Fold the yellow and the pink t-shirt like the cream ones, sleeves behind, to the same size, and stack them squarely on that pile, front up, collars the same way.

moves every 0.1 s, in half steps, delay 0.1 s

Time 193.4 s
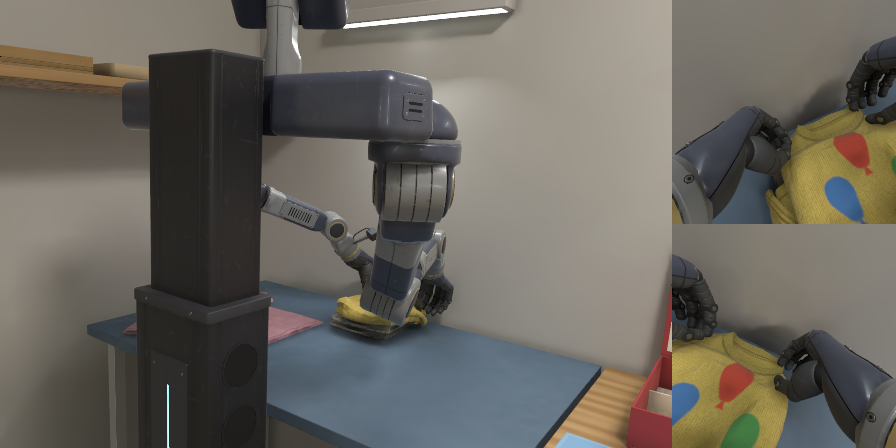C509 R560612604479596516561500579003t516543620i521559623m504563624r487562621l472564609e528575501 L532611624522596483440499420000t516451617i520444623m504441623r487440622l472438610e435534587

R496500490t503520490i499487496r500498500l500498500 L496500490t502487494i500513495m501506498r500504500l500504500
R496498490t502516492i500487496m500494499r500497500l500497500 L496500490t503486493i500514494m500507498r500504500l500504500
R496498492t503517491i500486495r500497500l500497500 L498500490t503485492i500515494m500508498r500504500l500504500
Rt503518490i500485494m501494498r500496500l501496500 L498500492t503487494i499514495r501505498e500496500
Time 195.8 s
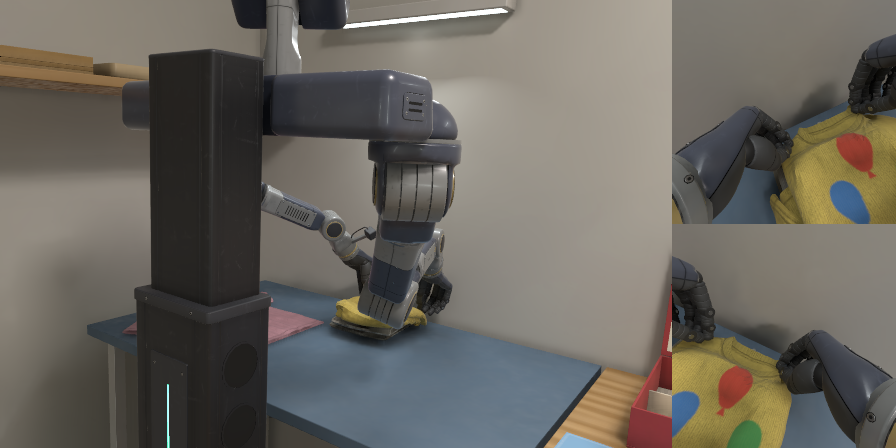C509 R559610602479596516561500579000t515549620i521558625m504554624r487557621l473558609e528576500 L530609623522596483440499420000t515458623i522445625m504445625r488442621l472445610e433532587

R502480498t500483504r500505500l500506500 L500482498t500510502i500493500m500494501l500492500
R502480498 L500482498l500495500
R502482498t500498501 L500482500m500499500
R502482498t500497500i500503500m500503500r500503500l500503500 L500482500t500502500i500499500m500498500r500498500l501498500
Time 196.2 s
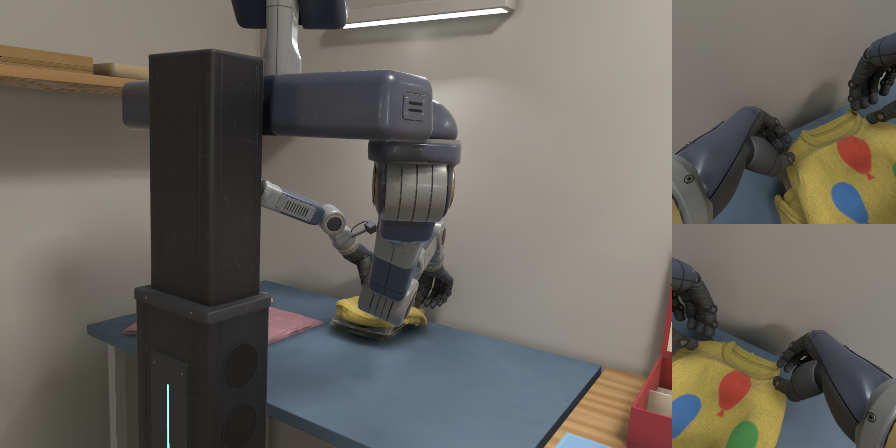C509 R559606603479596516561500579014t515532624i521562625m504561625r487562621l472564609e528575501 L530606624522596483440499420014t515467624i521438625m504439625r488438622l472436609e433530587

R500484494502500500500t500489500i500511500m500512500r500510500l500510500 L498486498t500508500i500492500m500491500r500492500l501492500
R494484490502498498500t500487500i500512500m500513500r500513500l500511500 L494490498502500500500m500492500l500492500
R488482484504498496500l500510500 L488488498504500500500
R484478480506500494500i500504500 L480484496504500500500e482484498
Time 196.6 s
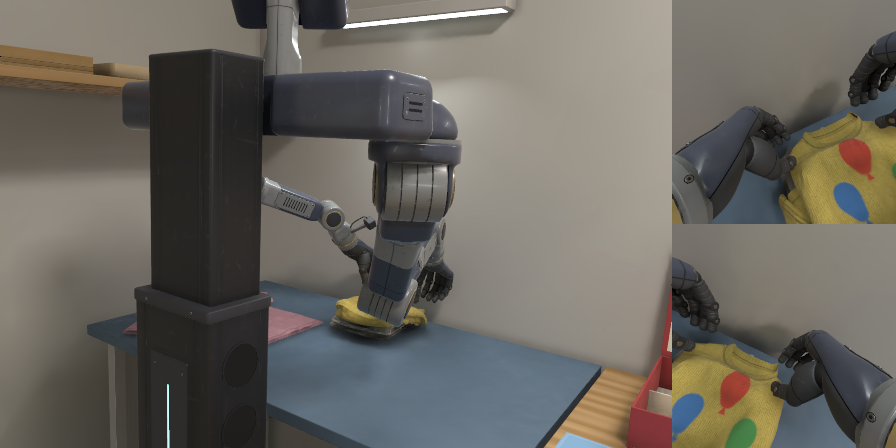C509 R558602601480596518561498580037t515521624i521573625m504573625r487574622l472575609e527576500 L529603624522596484440501420029t515475624i521431625m504431625r488431622l472429609e431529587

R478472476506500492500 L476480496506500500500
R476468474508498490500 L474478498506500500500
R472468470510498490500 L472478496506500500500
R470470468508498490500 L468478494508500500500
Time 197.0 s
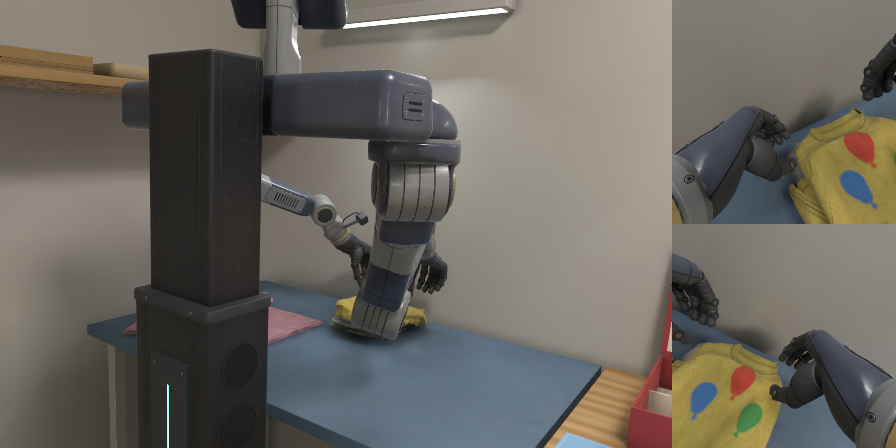C509 R553595596487596524560488579040t515519624i521574625m504574625r487575622l472577609e523581493 L523599624522597489440504420030t515475624i521430625m504431625r488430622l472428609e425525586

R470474468508498488500 L468478492508500500500
R468478468510498488500 L468480494508500500500
R466486468510498488500 L468480494508500498500
R466492466510498490500 L468482492506502498500e470488488
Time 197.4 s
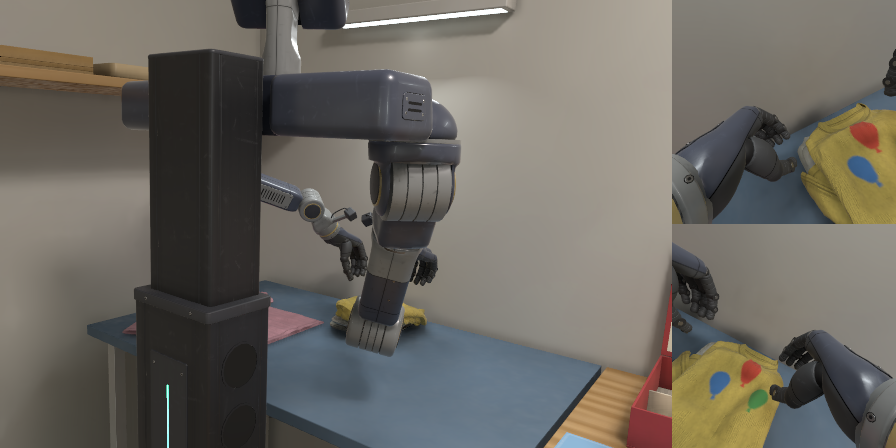C509 R545591588497595532556476579040t515519624i521574625m504574625r487575622l472577609e521586484 L515594623523597495440510421030t515475624i521430625m504431625r488430622l472428609e416523583

R466496466510498488500e498510476 L466486490506502500500e470486488
R464500466510500488500e492520452 L466488490508500500500e470494486
R460502464512500488500 L466490490508500500500
R458502466512500486500 L466492490506500500500
